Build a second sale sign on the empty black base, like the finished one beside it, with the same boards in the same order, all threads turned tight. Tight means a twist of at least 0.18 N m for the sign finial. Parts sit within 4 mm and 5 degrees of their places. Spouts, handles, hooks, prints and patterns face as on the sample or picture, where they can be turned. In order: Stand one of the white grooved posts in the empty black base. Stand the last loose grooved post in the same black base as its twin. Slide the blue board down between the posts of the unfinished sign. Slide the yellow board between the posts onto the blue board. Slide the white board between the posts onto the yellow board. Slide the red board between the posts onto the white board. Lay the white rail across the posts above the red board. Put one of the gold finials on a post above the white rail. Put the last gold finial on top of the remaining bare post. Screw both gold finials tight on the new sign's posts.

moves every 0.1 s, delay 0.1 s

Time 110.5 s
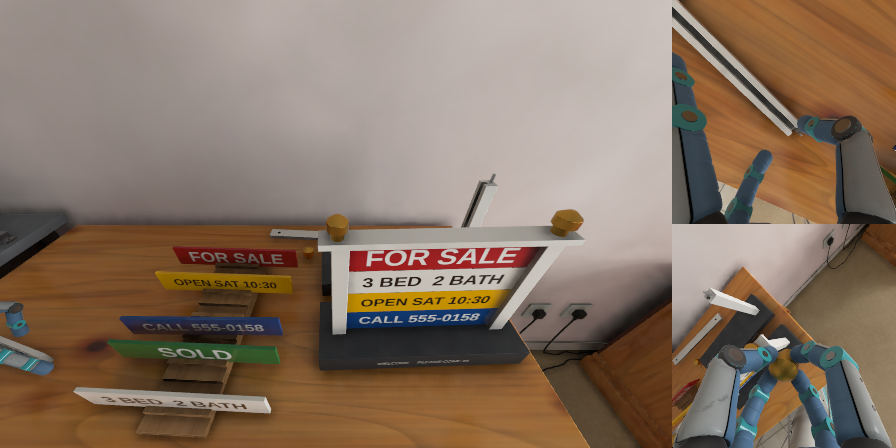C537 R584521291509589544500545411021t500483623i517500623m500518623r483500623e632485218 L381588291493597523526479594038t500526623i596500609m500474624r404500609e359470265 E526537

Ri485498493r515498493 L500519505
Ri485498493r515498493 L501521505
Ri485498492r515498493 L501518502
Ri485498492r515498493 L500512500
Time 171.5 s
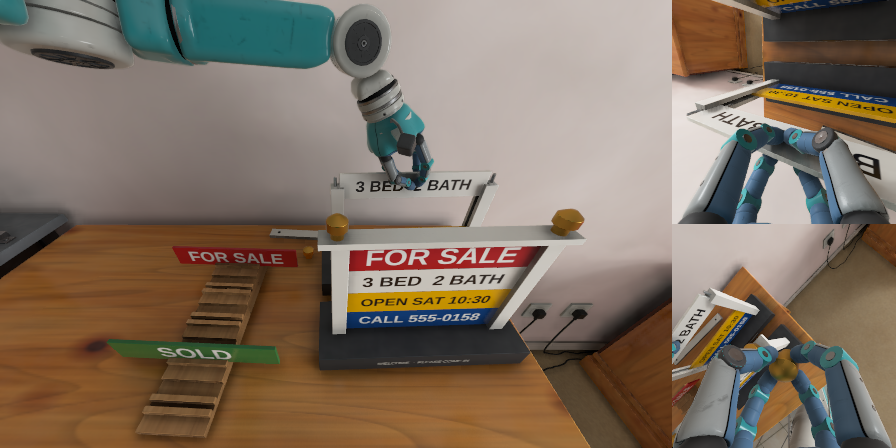C537 R584521291509589544500545411021t500483623i517500623m500518623r483500623e632485218 L537546341550587504443536426005t500508623i509500622m500490622r490500623e440492321 E526537

Ri485498492m498483491r515498493 L500529499t499484490m497522485
Ri485498493m498483492r515498493 L500523499t499484490m497522485
Ri485498493m498483492r515498493 L499515500t499484490m497522485
Ri485498493m498483492r515498493 L499509499t499484490m497522485
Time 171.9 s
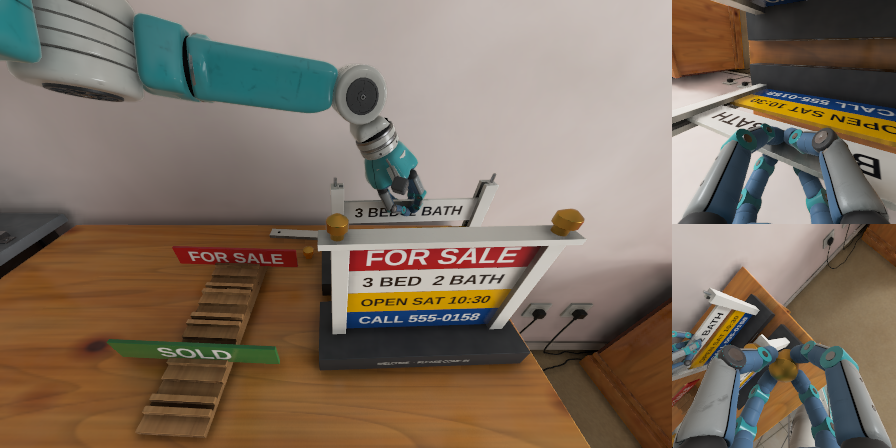C537 R584521291509589544500545410021t500483623i517500623m500518623r483500623e632485218 L537559341550587504443536426005t500508623i509500622m500490622r490500623e442499319 E526537

Ri485498492m498483491r515498493 L500504499t499484490m497522485
Ri485498492m498483491r515498493 L500502499t499484490m497522485
Ri485498492m498483491r515498493 Lt499484490m497522485
Ri485498492m498483491r515498493 L499499499t499484490m497522485
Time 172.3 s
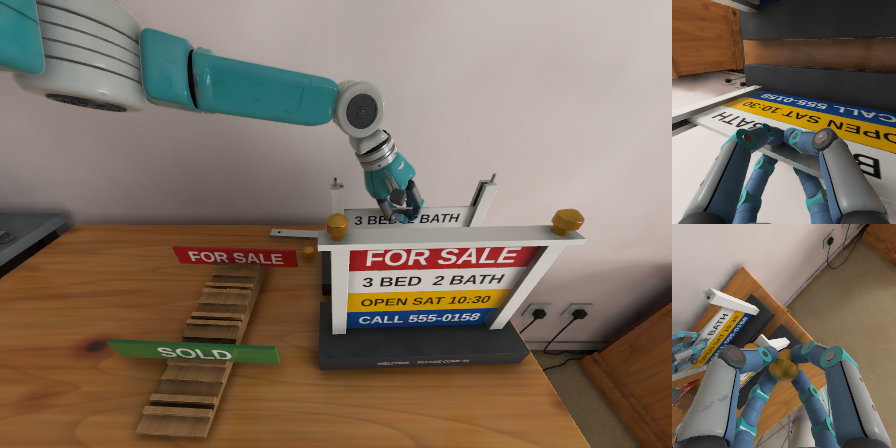C537 R584521291509589544500545411021t500483623i517500623m500518623r483500623e632485218 L537562341550587504443536426005t500508623i509500622m500490622r490500623e443501318 E526537

Ri485498492m498483491r515498493 Lt499484490m497522485
Ri485498492m498483491r515498493 Lt499484490m497522485
Ri485498493m498483492r515498493 Lt499488493i485500491m498516490r517500490
Ri485498493m498483492r515498493 Lt500497499i495500498m499505498r505500498
Ri485498493m498483491r515498493 Lt500501500i501500500m500499500r499500500
Ri485498492m498483491r515498493 Lt500502500i502500500m500498500r498500500
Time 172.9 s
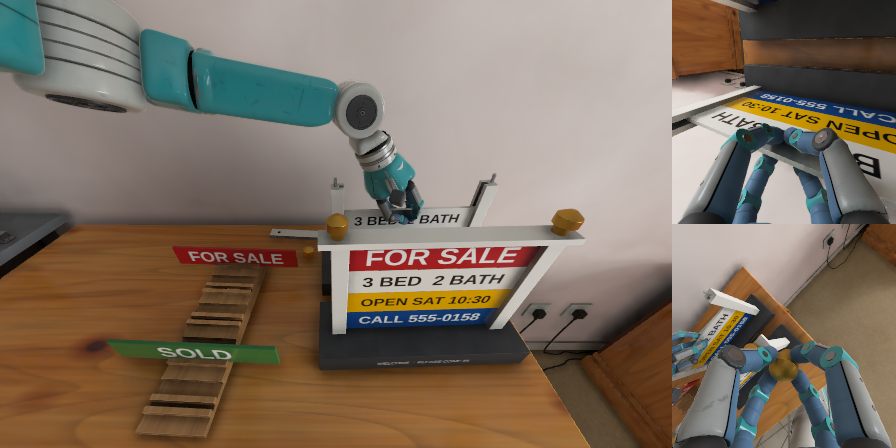C537 R584521291509589544500545411021t500483623i517500623m500518623r483500623e632485218 L537562341550587504443536426007t500509623i510500623m500489623r489500623e443501318 E526537

Ri485498492m498483491r515498493 Lt500503499i503500499m500497499r497500499
Ri485498492m498483491r515498493 Lt500505499i504500499m500496499r496500499
Ri485498493m498483491r515498493 Lt500510500i510500500m500490500r491500500
Ri485498493m498483491r515498493
Ri485498493m498483491r515498493 Lt500505501i506500501m500496501r495500501
